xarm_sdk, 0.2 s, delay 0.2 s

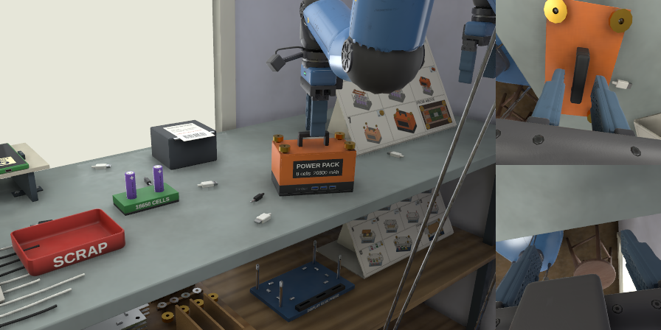R 351 -443 188, 0 0 -100, 0 -100 0, 94. L 418 17 128, 0 0 -100, 85 -52 0, 32. Base. Camera -272 706 417, 75 -56 -36, -60 -80 0
right.set_servo_cartesian([351.0, -442.9, 188.4, 180.0, 0.0, 0.0])
right.set_gripper_position(850)
left.set_servo_cartesian([418.2, 17.2, 127.6, 179.9, -0.1, 58.5])
left.set_gripper_position(292)
base.move(0.0, 0.0, 0.0)

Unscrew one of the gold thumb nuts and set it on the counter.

right.set_servo_cartesian([350.9, -442.9, 188.7, 180.0, 0.0, 0.0])
left.set_servo_cartesian([394.6, 0.7, 153.7, 180.2, -0.2, 21.7])
base.move(0.1, -0.1, 0.0)
